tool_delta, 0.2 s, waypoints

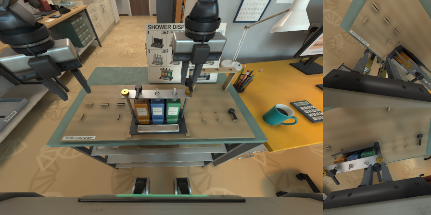R 83 210 272, 0 100 -1, 100 0 2, 23. L -245 214 223, 0 100 0, 87 0 48, 50. Base. Head 0 52. Camera 435, 0 79 62, 100 0 0

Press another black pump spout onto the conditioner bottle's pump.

R500411497500500501489 L500500500500500500500 B500500500 E501500
